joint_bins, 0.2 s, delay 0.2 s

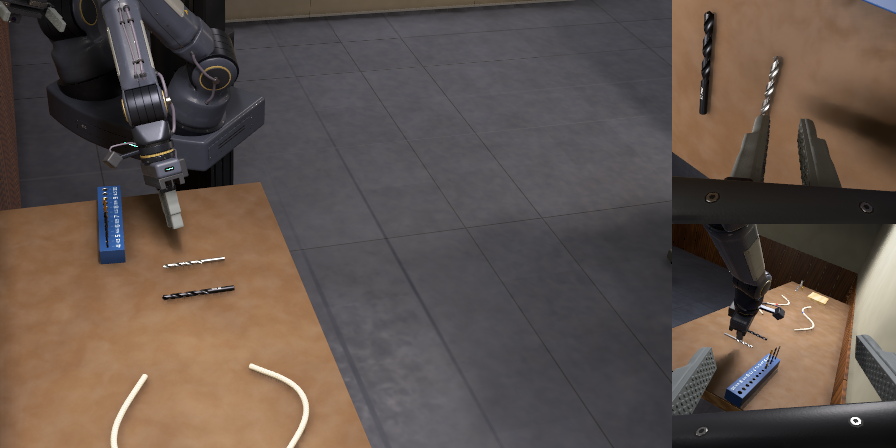R joints -14 -17 -11 141 85 50 30, 320 -51 310, 44 89 -7, 83 -38 40, 110. L joints -44 52 -81 110 30 28 106, 460 386 69, 21 41 -89, -50 -74 -46, 22. Torso joints 487. Camera 1645 1285 1158, -73 -34 -59, -47 88 7

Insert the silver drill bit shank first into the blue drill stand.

128 128 128 128 128 128 128 255 147 141 130 100 117 161 129 51 128
